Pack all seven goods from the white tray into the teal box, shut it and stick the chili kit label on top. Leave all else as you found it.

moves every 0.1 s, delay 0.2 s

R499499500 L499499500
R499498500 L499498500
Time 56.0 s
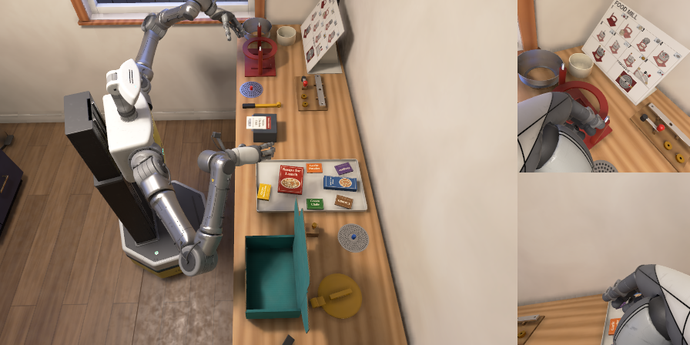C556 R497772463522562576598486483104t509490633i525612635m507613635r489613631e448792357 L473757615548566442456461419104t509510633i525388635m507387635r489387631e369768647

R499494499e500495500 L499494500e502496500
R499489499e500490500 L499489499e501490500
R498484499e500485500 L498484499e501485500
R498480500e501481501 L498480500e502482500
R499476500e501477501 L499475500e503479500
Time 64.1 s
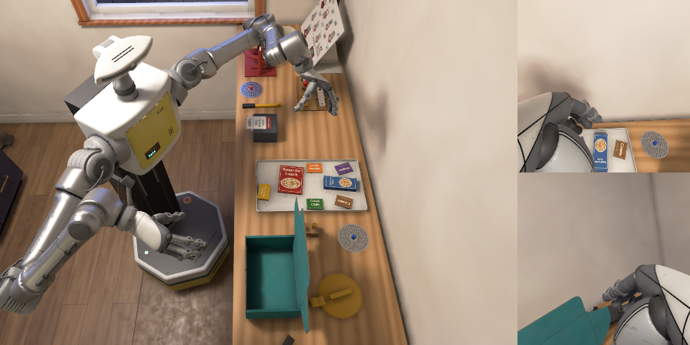C556 R455714349571562534552486416104t509490633i525612635m507613635r489613631e344735316 L548730466488580441405473484104t508519629i525380631m507378630r489379627e505720570

L491552496510506495500t499501499i500504501
L491552496510506495500t499489502i500509502m500505501
L490553496510506495500t500498501i500499500m500501500
L490553496510506495500t500495501i500501500m500502500
L490553496510506496500t499503500i500495499m500498500
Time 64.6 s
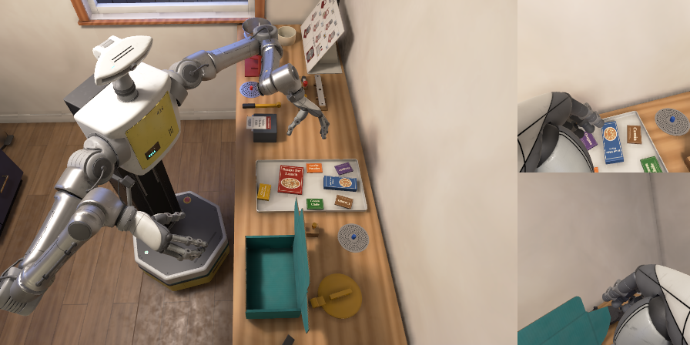C556 R455714349571562534552486416104t509490633i525612635m507613635r489613631e344735316 L544759464490590458402485491104t508515630i525388634m507384634r489383629e506732569

L491553496509507496500
L491553496510507495500
L491553497510506495500e499531487
L491553496510506495500e499530486
L490553496509506495500e497531486
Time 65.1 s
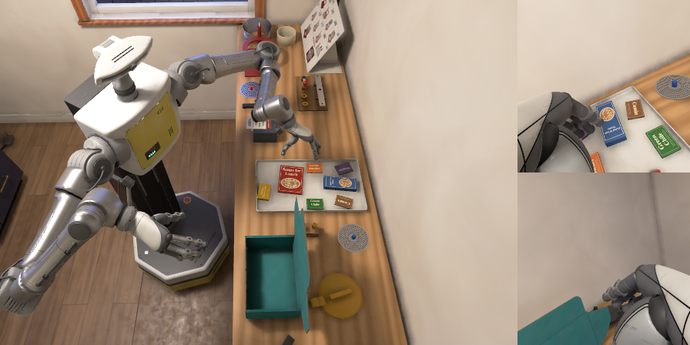C556 R455714349571562534552486416104t509490633i525612635m507613635r489613631e344734316 L539788462494597477400494501104t508513631i525384633m507384634r489383629e507749563

L491546497508505495500e496528487
L493535498506504496500
L495522499504503498500
L498509500
hold
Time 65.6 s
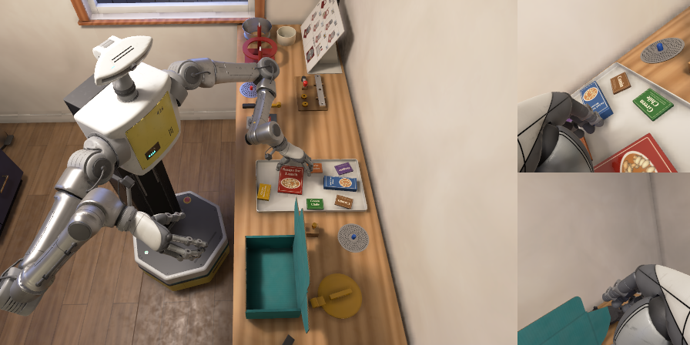C556 R455714349571562534552486416104t509490633i525612635m507613635r489613631e344734316 L536814461501600493401502511104t508514631i525384633m507384634r489383629e505764557

hold
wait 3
L499498501
hold
hold
hold
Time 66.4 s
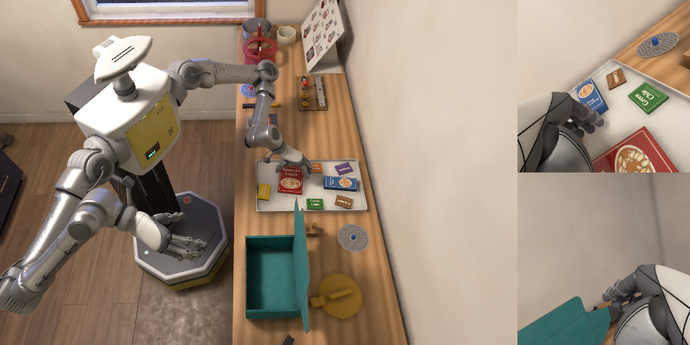C556 R455714349571562534552486416104t509490633i525612635m507613635r489613631e344735316 L535816461501600494401502512104t508514631i525384633m507384634r489383629e504765556

L498506502
L497514502
L497521502
L498524502
L499521502
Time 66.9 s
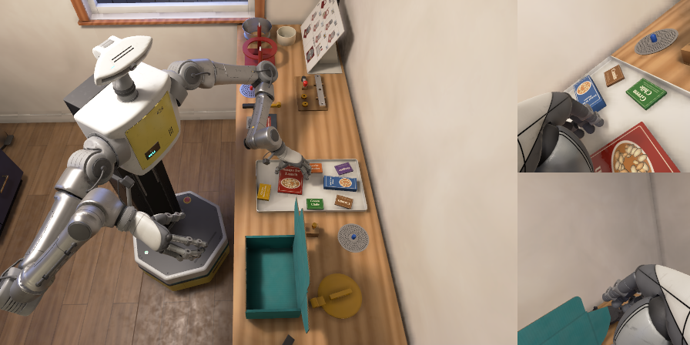C556 R455714349571562534552486416104t509490633i525612635m507613635r489613631e344735316 L534820461501600494401502512104t508514631i525384633m507384634r489383629e503766557

L499515501
L499507501e500502498
Le502499498
hold
hold
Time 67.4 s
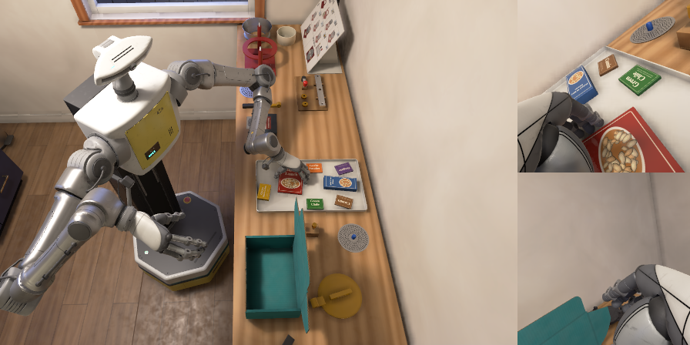C556 R455714349571562534552486416104t509490633i525612635m507613635r489613631e344735316 L534828461502600494401502512104t508514631i525384633m507384634r489383629e501771556

L499499501
L499498501
L500498501
hold
hold
hold
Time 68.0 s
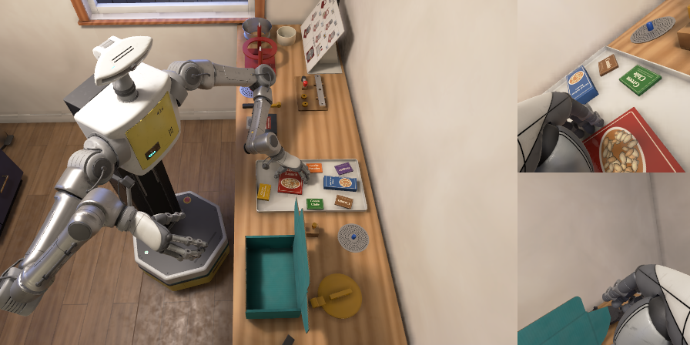C556 R455714349571562534552486416104t509490633i525612635m507613635r489613631e344735315 L534828461501600494401502512104t508514631i525384633m507384634r489383629e501771556

Lt501491502i501505501m500507501
Li501507502
Lt501491502i501507502m500507501
Lt501492502i500507502m500507501
Lt501491502
Li500506501
Lt501490502
hold
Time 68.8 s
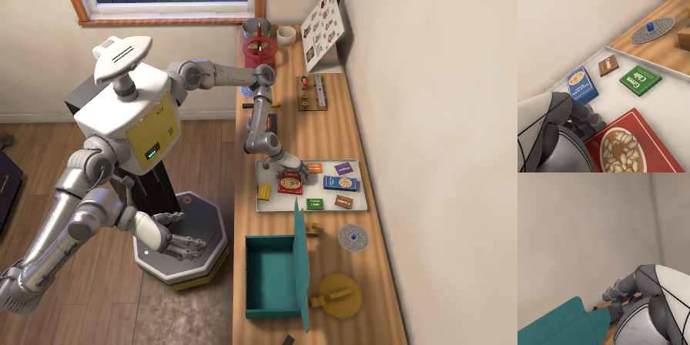C556 R455714349571562534552486416104t509490633i525612635m507613635r489613631e344735316 L534828461501600494401502512101t509508633i526391635m507390635r489383629e501771556

hold
Lm500505500
hold
hold
L499500501
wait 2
L499489501
L498476500
L495462494500503499500e511483496
L490457488501507499500e515481492
L482464478501512500500e515488485
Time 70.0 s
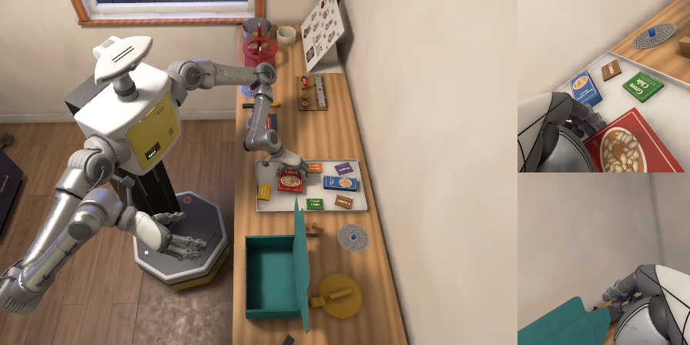C556 R455714349571562534552486416104t509490633i525612635m507613635r489613631e344735316 L534822461501600494401502513101t509507633i526391635m507390635r489383629e502769557

L474477470501516500500e513497479
L471482465501518499500e513500475
L472484465501519499500e513500473
L473485464501519500500e513499471
L475485463501519500500e513498468
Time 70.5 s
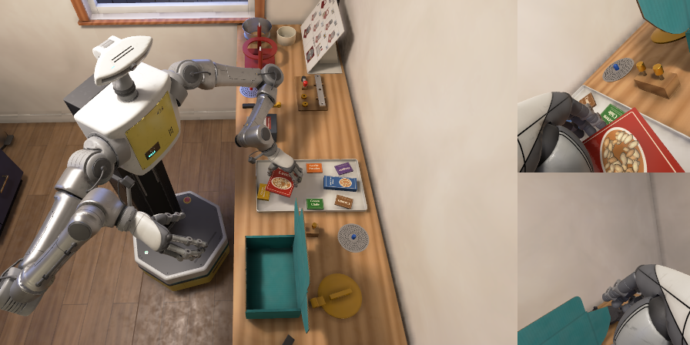C556 R455714349571562534552486416104t509490633i525612635m507613635r489613631e344734316 L522807446502600496408503538101t509507633i526391635m507390635r489383629e509764548

L477486460501519500500e513497465
L480487457500519500500e512497462
L485488453499518500500e512494460
L489490450500518500500
L493491448500517501500
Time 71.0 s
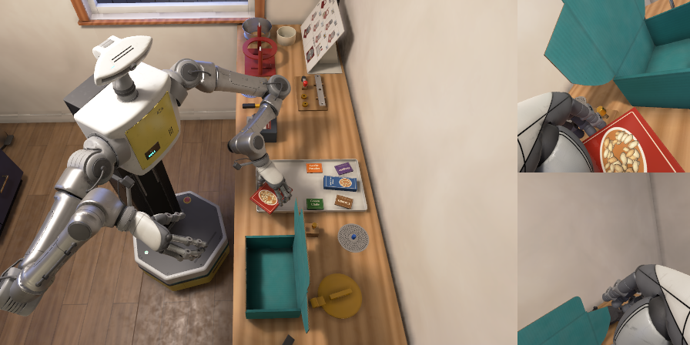C556 R455714349571562534552486416104t509490633i525612635m507613635r489613631e344734316 L510800425501600498427503568101t509507633i526391635m507390635r489383629e516763530

L496493447499516501500
L500495448498515501500
L502496448498515501500
L504496448498514501500
L504496447498514501500e499486457
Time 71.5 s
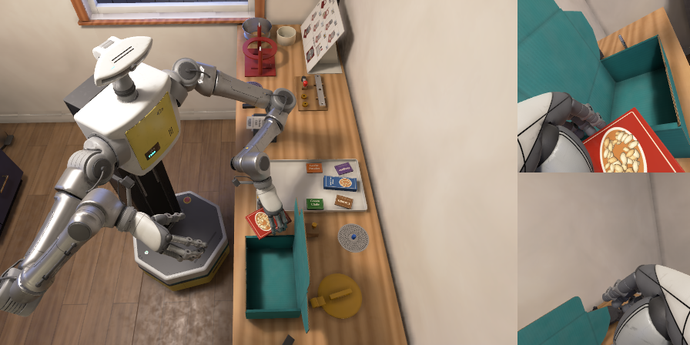C556 R455714349571562534552486416104t509490633i525612635m507613635r489613631e344734316 L508797396499600498451501587101t509507633i526391635m507390635r489383629e520759507

L504496447498514501500
L504495447499514501500
L505496447499514501500
L505497448498513501500
L504506450498513501500
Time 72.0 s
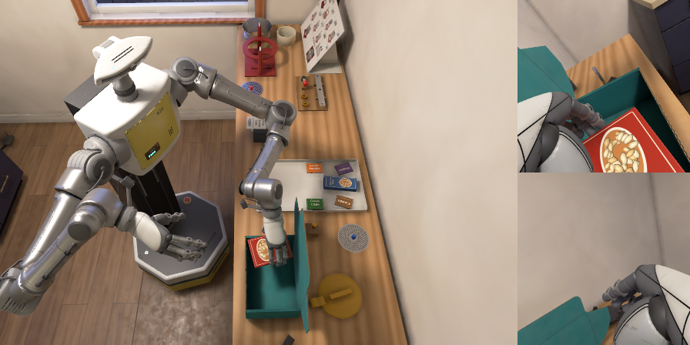C556 R455714349571562534552486416104t509490633i525612635m507613635r489613631e344734316 L509796367496600499476500597101t509507633i526391635m507390635r489383629e519752483

L504516455498512500500
L503532468498508500500
L503545483498504500500
L502552495
L502551501
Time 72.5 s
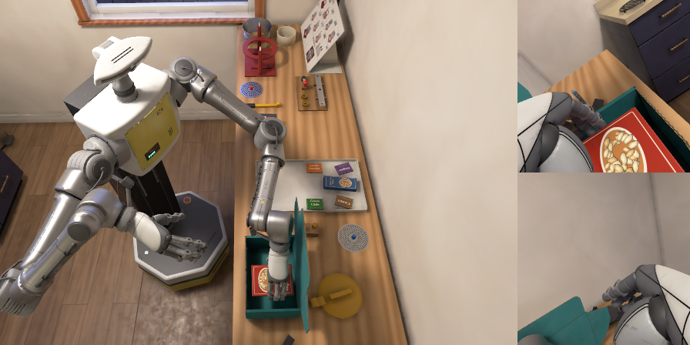C556 R455715349571562534552486416104t509490633i525612635m507613635r489613631e344734315 L510805343494600499497501600101t509507633i526391635m507390635r489383629e509749459

L501542503e486520493
L501530503
L500515502
hold
hold
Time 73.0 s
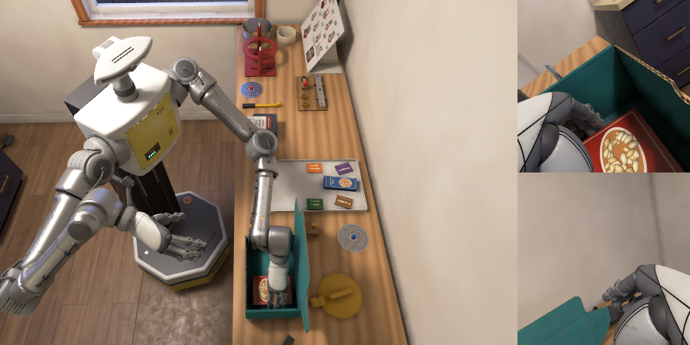C556 R455714349571562534552486416104t509490633i525612635m507613635r489613631e344734315 L511827342494600498497502600101t509507633i526391635m507390635r489383629e501760454

hold
hold
hold
L500498503
hold
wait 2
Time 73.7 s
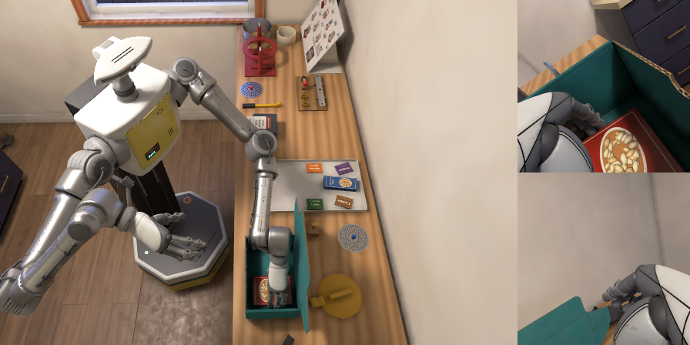C556 R455714349571562534552486416104t509490633i525612635m507613635r489613631e344734315 L511828342494600498497502600101t509507633i526391635m507390635r489383629e501761455

Lt501495501i500503501m500503500
Lt500499500i500501500m500501500
Lt500501500i500499500m500499500r500499500
Lt500501500r500499499
Lt500501500i500499500m500499500r500498499
Lt500501500i500498500m500498500r500498499
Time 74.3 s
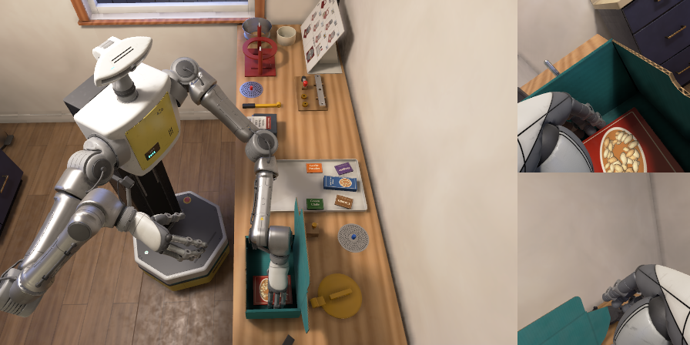C556 R455714349571562534552486416104t509490633i525612635m507613635r489613631e344734315 L511828343494600498497502600103t509509633i526390635m507390634r489383629e501761455

Lt499504499i500495499m500495499r500495497
Li499496499r500494496
Lr500496498
Lr500499500
Lt500499500i499500500m499500500r500502501
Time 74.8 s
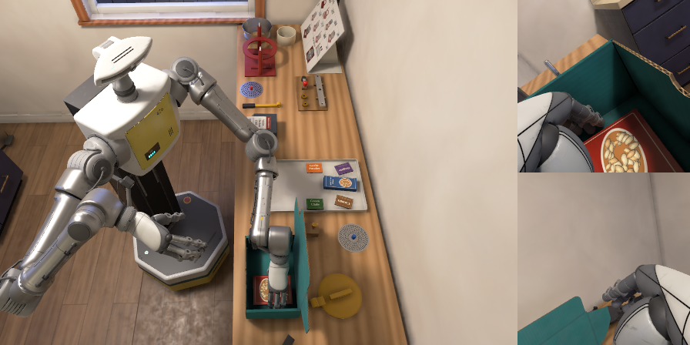C556 R455714349571562534552486416104t509490633i525612635m507613635r489613631e344734315 L511827343494600498497502600104t508513632i526385634m507385634r489377626e501761455

Lt500499500r500503501
L499493502r500503502
L499481502i500501500r500503502
L499467502r500503502
L499454502r500503502
L499449507r500503501
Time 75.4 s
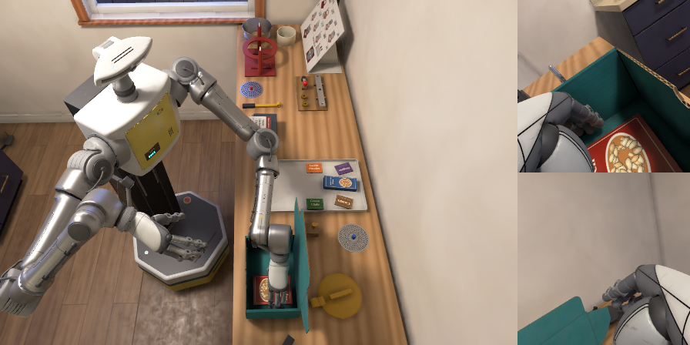C556 R455714349571562534552486416104t509490633i525612635m507613635r489613631e344734315 L511822343495600498497502600104t508513632i525385634m506384634r489380628e502759456

L499450517500501500500r500502501e520474516
L500460531500502499500
L500477546
L499490554501502500500
L500497557501502500500
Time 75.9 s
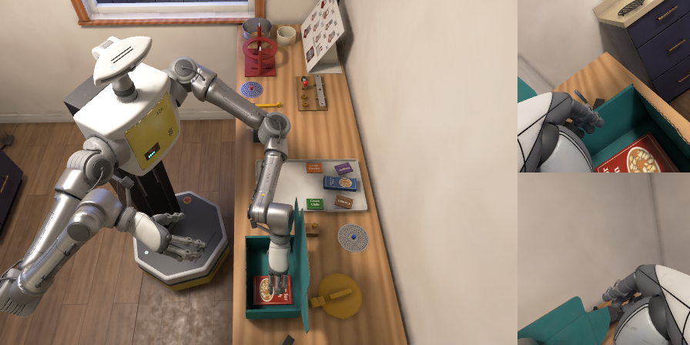C556 R455714349571562534553486416104t509490633i525612635m507613635r489613631e344734316 L511799351496600497498503600104t508513632i525385634m506384634r489384630e513748465

L499499556501502499500
L499501556501502499500
L499501556501503500500
L499501557501503500500e507495552
L500501557
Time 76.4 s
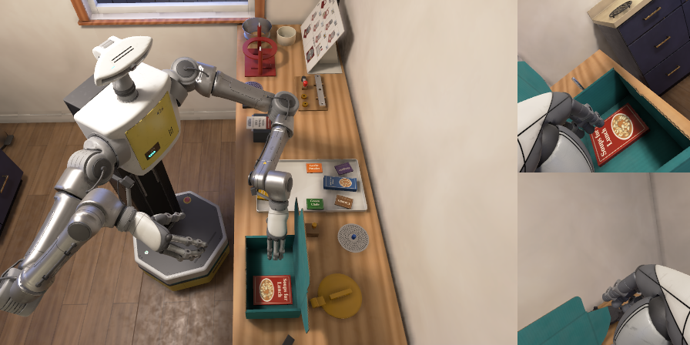C556 R455714349571562534553486416104t509490633i525612635m507613635r489613631e344734316 L511798381499600497502503600104t508513632i525385634m506384634r489384630e522750492

L502501557501502499500
L505502557501502499500
L510503555501502500500
L516504553501502500500
L523505550501502499500
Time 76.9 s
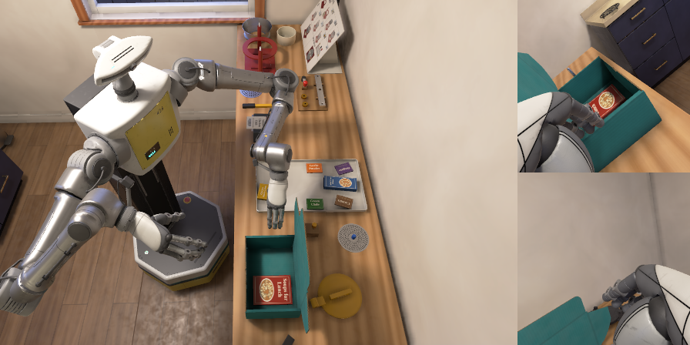C556 R455714349571562534553486416104t509490633i525612635m507613635r489613631e344735316 L513798410501600497505503600104t508513632i525385634m506384634r489384630e523747522

L530507547
L535508541500501500500
L540509535500501500500
L545509529501501499500
L548509524
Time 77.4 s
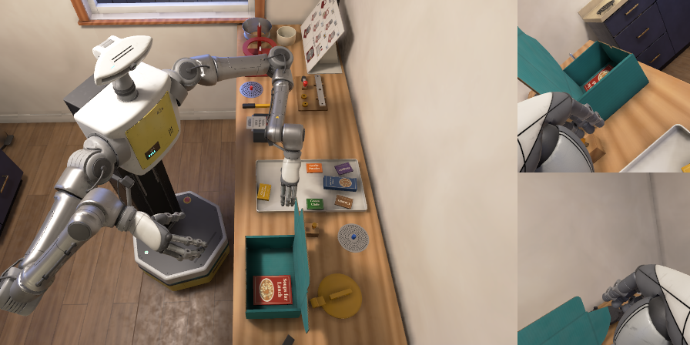C556 R455714349571562534552486416104t509490633i525612635m507613635r489613631e344735316 L528802434502600497508502600104t508513632i525385634m506384634r489384630e519739545

L550509520
L550510517
L549510516e505504487
L550510517e506504484
L550509517501501499500e506509480
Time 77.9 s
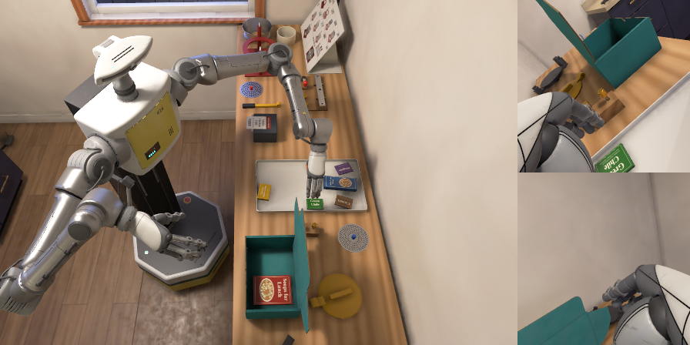C556 R455714349571562534552486416104t509490633i525612635m507613635r489613631e344735316 L555807445502600498509502600104t508513632i525385634m506384634r489384630e518737547

L550509517e506513476
L550510516e507514469
L543508514e507511468
L532506511
L520504507
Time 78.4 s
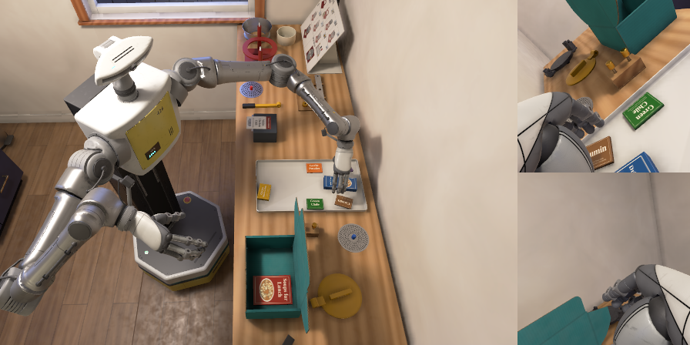C556 R455714349571562534552486416104t509490633i525612635m507613635r489613631e344734316 L582813454502600498510502599104t508513632i525385634m506384634r489384630e521742536

hold
hold
L499498502
L499499501500500499500
Lt500497502i500503502m500503502r500504502
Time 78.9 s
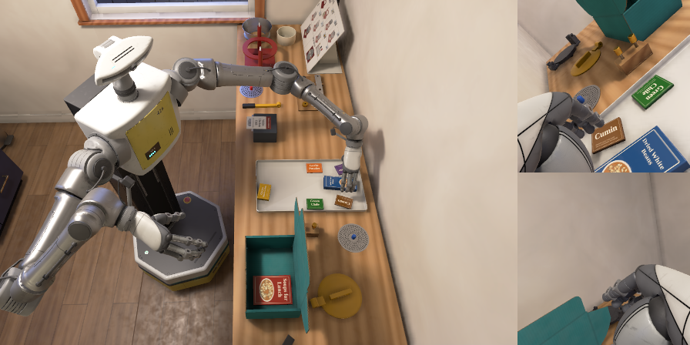C556 R455714349571562534552486416104t509490633i525612635m507613635r489613631e343735316 L589815456502600499510501600104t508513632i525385634m506384634r489384630e523744528

Lt501494502i500506502m500507502r500507502
L499499501t501491502i500510502m500510502r500510501
Lt502490501i500510501m500511500r500511500
Lt501494500i500510500m500511500r500511500
Lt501495500i500509500m500510500r500510500
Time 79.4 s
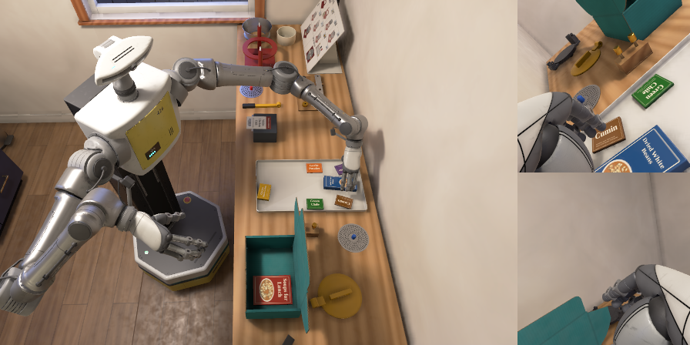C556 R455714349571562534552486416104t509490633i525612635m507613635r489613631e344735316 L589815456503600499510501599096t509505634i525394636m506393636r489393631e523744528

Lt501496500i500503500m500505500r500505500
Lt501495500i500503500m500504500r500503500
Lt501495500i500502500
Lt500498500i500498500m501500500
Lt500495501i500501500m500502500r500501500
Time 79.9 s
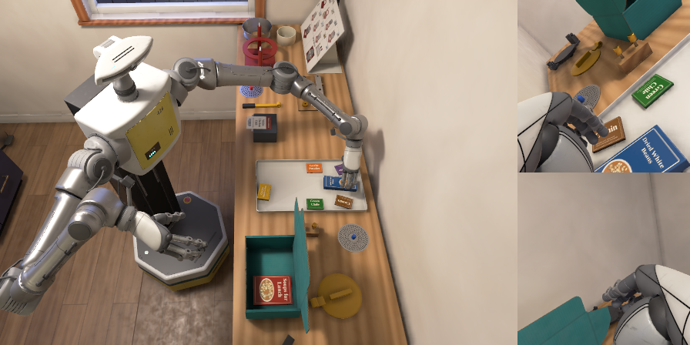C556 R455714349571562534552486416104t509490633i525612635m507613635r489613631e344735316 L589815456503600499510501600077t511496634i525404636m506404635r489404631e523744529

Lt500499500i500500499m500501500
Lt500498500i500499500
Lt500493500i500502500m500502500
Lt500500499i500502500m500499500
Lt500501500m500499500
Lm500499500
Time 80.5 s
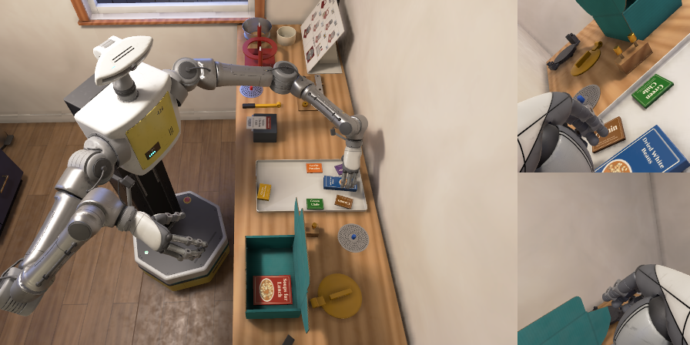C556 R455714349571562534552486416104t509490633i525612635m507613635r489613631e344735316 L589815456503600499510501599068t512490634i525404636m506406636r489405631e523744529

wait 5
L499502501
L499509501
L498517502
L498523502
L498524501
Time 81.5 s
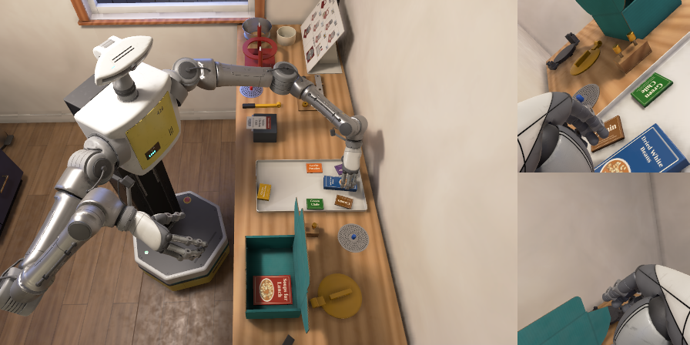C556 R455714349571562534552486416104t509490633i525612635m507613635r489613631e344735316 L589817456503600499510501599071t511493634i525406635m506405636r489405631e523745528

L499518501
L499510501
hold
L499500501
hold
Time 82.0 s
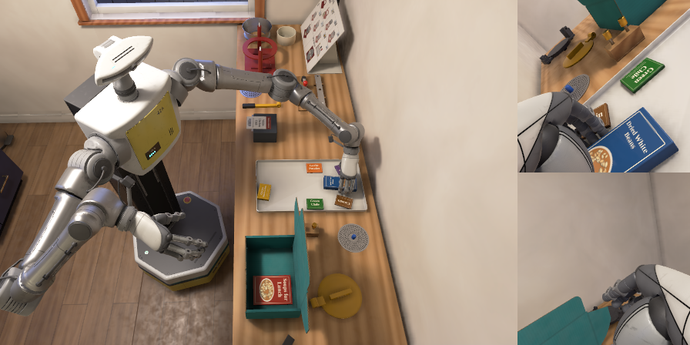C556 R455714349571562534552486416104t509490633i525612635m507613635r489613631e344735316 L589827456503600499510501599071t511493634i525406635m506405636r489405631e522751525

hold
hold
hold
L498498499
hold
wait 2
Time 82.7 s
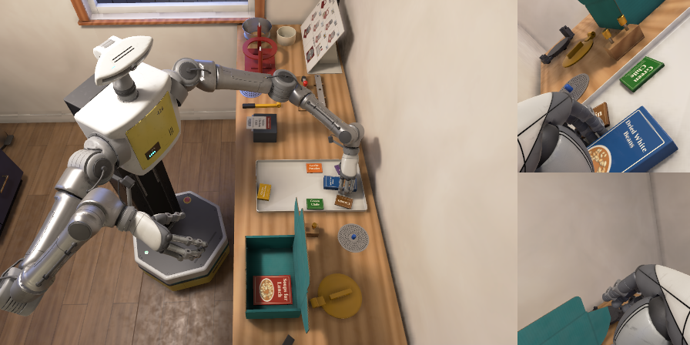C556 R455714349571562534552486416104t509490633i525612635m507613635r489613631e344735316 L589827456503600499510501599071t511493634i525406635m506405636r489405631e522751524

Lt500497500i500504500m500503500r500503500
Lt501494500i500507500m500507500r500507500
Lt501491500i500510500m500510500r500510500
Lt502490500i500510500m500511500r500511500
Lt502490500i500499500m500505500r500505500
Lt500499500i500501500m500500499r500501500
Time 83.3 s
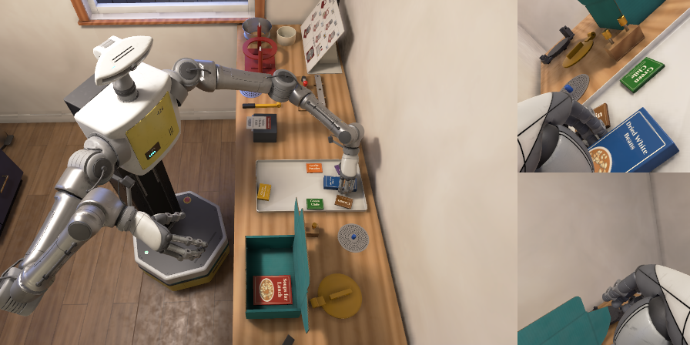C556 R455714349571562534552486416104t509490633i525612635m507613635r489613631e344735316 L589827456503600499510501599057t513486634i525413635m506413636r489413631e522751524

Lt500493499i500503499m500500499r500501500
Lt500488498i500508499m500503499
Lt501486498m500504499
Lt501485498i499509499m500506499
Lt501485498m500506499r500503499
Lt501485498
Lt501485498
L499492501t501485498r500502500
L499481501t500485498e502489503
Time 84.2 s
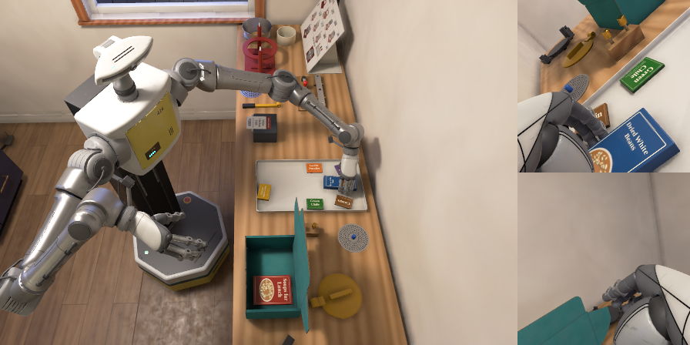C556 R455714349571562534552486416104t509490633i525612635m507613635r489613631e343735316 L589827456503600499510501599053t513484634i525415635m506415635r489415631e522751525

L494468499t500485498e502482512
L484459496t500485498e501477521
L472461491t500485498e499478525
L458475486t500485498e497484524
L449486483t500485498e495488523
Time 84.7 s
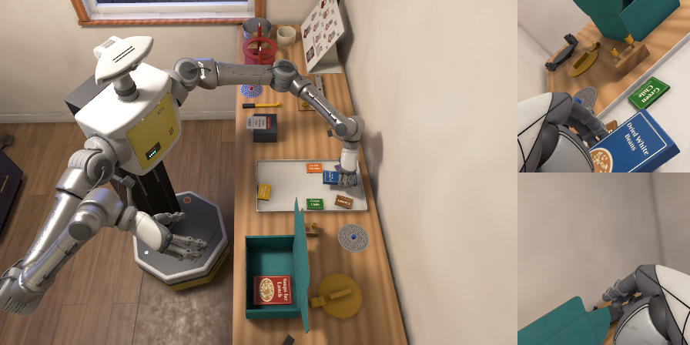C556 R455714349571562534553486416104t509490633i525612635m507613635r489613631e343735316 L585814455504600499510501600053t513484634i525416635m506415635r489415631e522744531

L447490482499501501500t500485498e496491517
L447490482t500485498e496492514
L447490482t500485498e497493510
L447490482500501501500t500485498
L447489482t500485498
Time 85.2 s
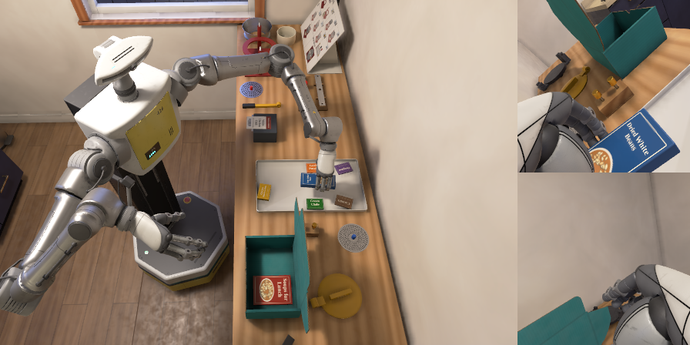C556 R455714349571562534552486416104t509490633i525612635m507613635r489613631e344735316 L559807445503600499510501599053t513484634i525416635m506415635r489415631e520736544

L448489481499501501500t500485498
L449490480t500485498
L451491476t500485498
L453491471t500485498
L458490465t500485498
